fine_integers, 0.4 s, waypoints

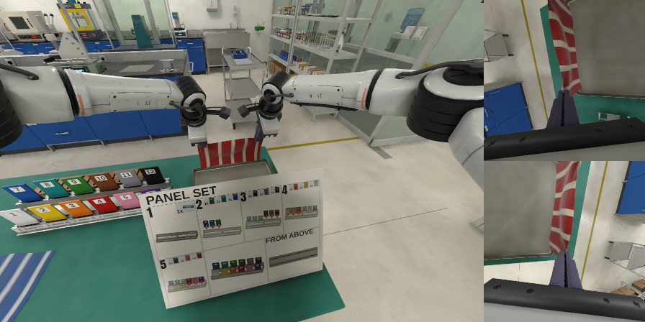R 704 -119 174, 47 6 -88, 88 10 47, 2. L 679 94 175, 47 6 -88, -88 -10 -47, 2. Base. Head -5 42. Camera 153 -7 552, 74 -7 -67, -9 -100 0
70405,-11939,17432,18420,20735,5192,222,67851,9404,17543,-20443,18225,-4547,221,0,0,0,-877,7322

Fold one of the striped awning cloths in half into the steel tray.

70355,-12018,17544,18408,20800,5137,149,67843,9396,17523,-20364,18209,-4543,133,-5,-3,-2,-741,7350
